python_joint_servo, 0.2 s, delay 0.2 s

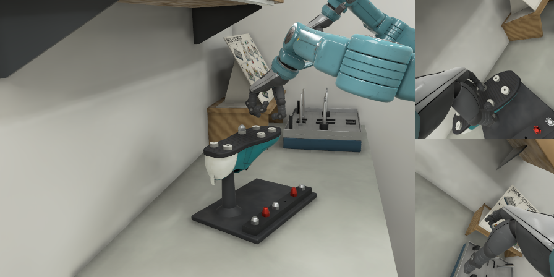R joints 118 41 -72 99 78 -98 55, 532 -196 353, 0 0 -100, 100 0 0, 96, tips 15 -12 123, 21 106 124, 4 106 125. L joints 121 53 -98 111 78 -70 51, 537 209 231, 1 0 -100, -98 19 -1, 20, tips 17 -23 106, 17 -72 108, 7 -43 74. Torso joints 274. Base. Camera 197 1125 470, 47 -84 -28, -88 -48 -5
right.servo_j([2.061, 0.724, -1.248, 1.729, 1.360, -1.717, 0.953])
right.gripper.move(0.096)
right.move_thumb(0.015, -0.012, 0.123)
right.move_index(0.021, 0.106, 0.124)
right.move_middle(0.004, 0.106, 0.125)
left.servo_j([2.108, 0.924, -1.702, 1.939, 1.357, -1.213, 0.889])
left.gripper.move(0.020)
left.move_thumb(0.017, -0.023, 0.106)
left.move_index(0.017, -0.072, 0.108)
left.move_middle(0.007, -0.043, 0.074)
torso.move(0.274)
base.move(0.000, 0.000, 0.000)

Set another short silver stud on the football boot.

right.servo_j([2.063, 0.722, -1.248, 1.727, 1.360, -1.718, 0.952])
left.servo_j([2.153, 0.977, -1.713, 2.313, 1.263, -1.414, 1.367])
left.move_thumb(0.017, -0.022, 0.106)
torso.move(0.273)
